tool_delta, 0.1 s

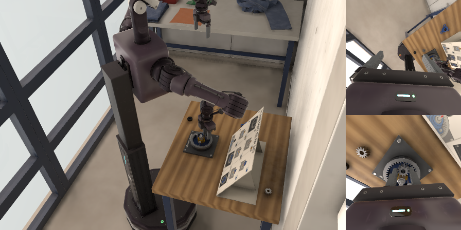R 90 1355 1276, 0 100 0, 46 0 -89, 32. L 96 947 1702, 0 100 0, 49 0 -87, 110. Base. Camera 1428, -5 68 73, 100 7 0

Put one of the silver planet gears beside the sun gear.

R500500506500500510489 L500500500 B500500500
